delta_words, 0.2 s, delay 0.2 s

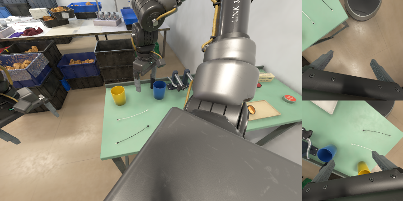R -22 356 453, 0 100 0, -56 0 -83, 110. L -376 350 214, 0 100 0, -56 0 -83, 110. Camera 579, 0 73 68, 100 0 0

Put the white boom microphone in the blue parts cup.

R left 8 down 7 near 4 ccw 5 tipleft 1 close 31 L right 0
